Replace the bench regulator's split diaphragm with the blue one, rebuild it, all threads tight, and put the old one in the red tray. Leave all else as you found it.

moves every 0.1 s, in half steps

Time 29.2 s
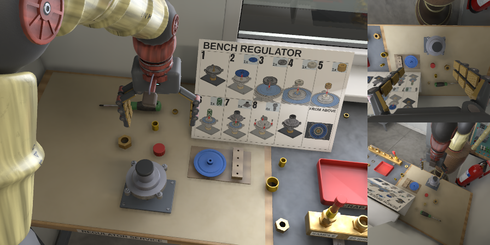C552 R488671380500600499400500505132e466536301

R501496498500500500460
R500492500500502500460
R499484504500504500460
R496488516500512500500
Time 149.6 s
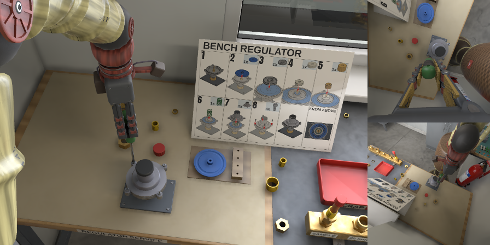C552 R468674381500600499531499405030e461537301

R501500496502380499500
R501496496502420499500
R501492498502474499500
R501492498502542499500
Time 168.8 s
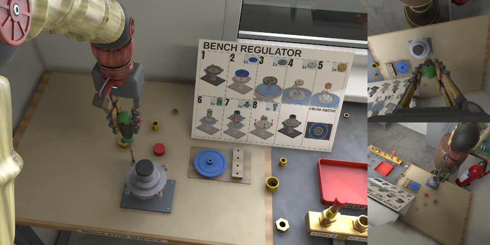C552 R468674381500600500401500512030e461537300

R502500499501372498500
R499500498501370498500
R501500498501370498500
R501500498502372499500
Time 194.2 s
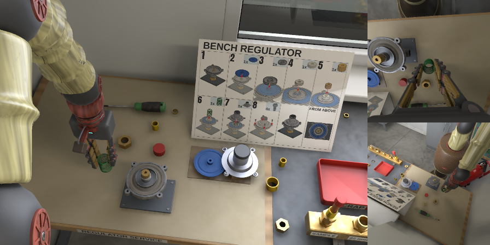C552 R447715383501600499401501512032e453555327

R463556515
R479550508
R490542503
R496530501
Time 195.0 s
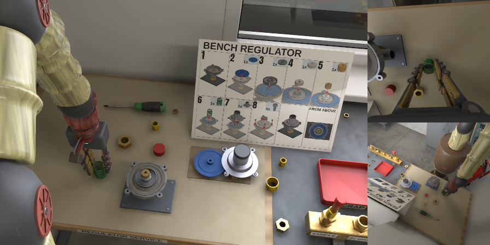C552 R443727384500600500401500512032e449565337

R501498498500500500514
hold
hold
hold
hold
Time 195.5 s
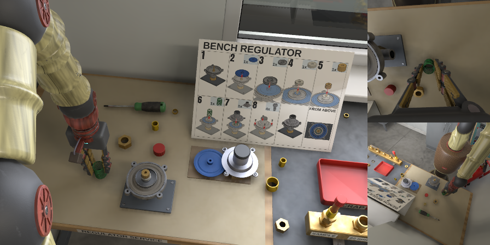C552 R443727384500600500401500512034e449565337

R502496499
hold
hold
hold
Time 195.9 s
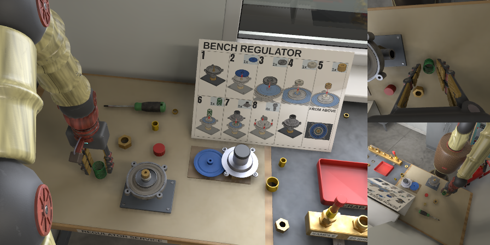C552 R443727385500600500401500512046e449565337

R501478498
R501456498
R503436497501504502500
R507434494501512502484
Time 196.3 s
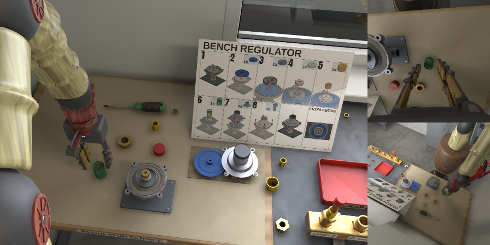C552 R443718384500600500401500514046e449560332

R516446491500532500500
R526464488500556500500
R537476485498580501500
R542478481498594501500
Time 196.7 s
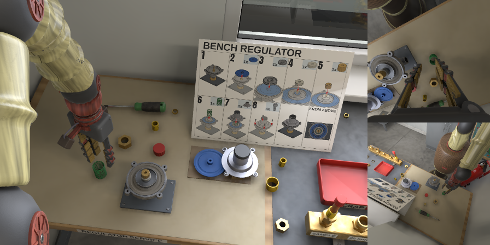C552 R448711382500600500416500555037e452554326

R546478478500602500500
R546478478500604500500
R545480476500604500500
R546480478500604500500
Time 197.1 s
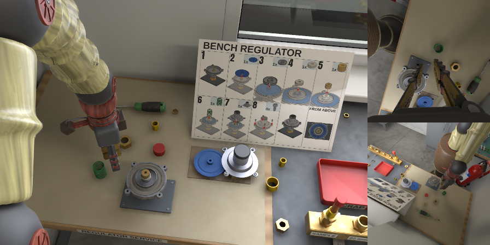C552 R457708378500600501475499597030e457551321

R546478478498606501500
R546478480498606501500
R546478480500604500500
R546480478500604500500
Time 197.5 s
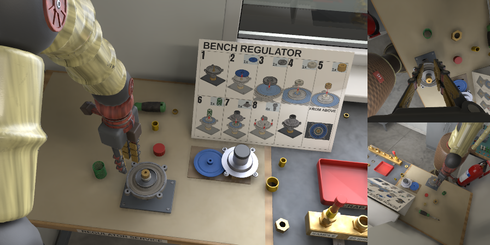C552 R466704374500600500547500588030e461548316

R544478479500602500500
R542480479500596500500
R539482482500584500500
R531486485498572501500
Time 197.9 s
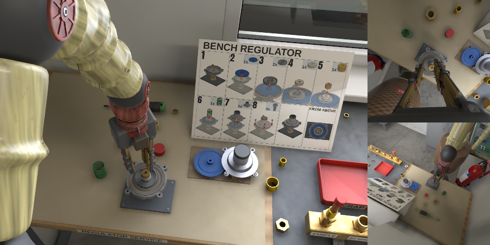C552 R475700370499600501591500542030e465545311

R524494489498554499500
R517500493499538498500
R509508495500520500500
R505510496500510500500
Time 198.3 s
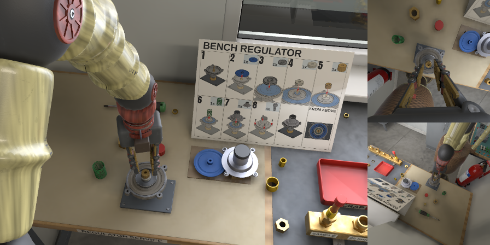C552 R477701369499600500598501519030e466545311

hold
R501500498
hold
hold
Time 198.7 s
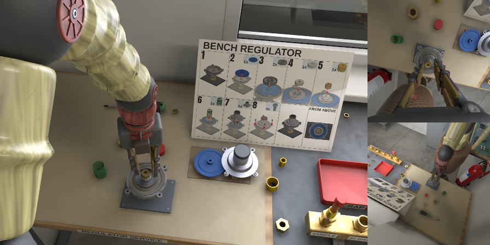C552 R478702369500600500598500518030e466546312

hold
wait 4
R498510499
R497520497
R497522497
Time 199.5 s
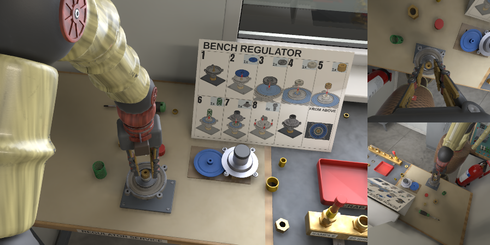C552 R477704369500600500598500518030e466547314

R499514498
R501506498
R501500498
hold
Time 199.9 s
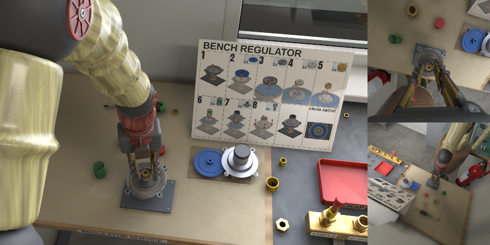C552 R477707369500600500598500518030e467548315

R499498498500500500480
hold
hold
hold
R501498498
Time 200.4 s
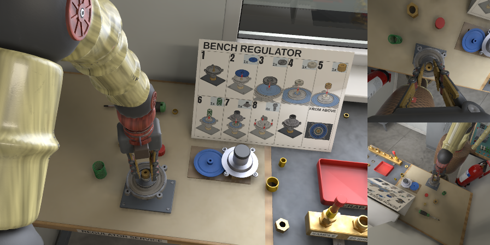C552 R477707369500600500598500518024e467548316

hold
hold
hold
hold
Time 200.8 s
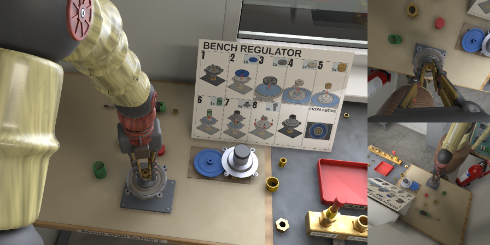C552 R477707369500600500598500518018e467548316

hold
hold
hold
R501498498502452499500
R501498498502404499500
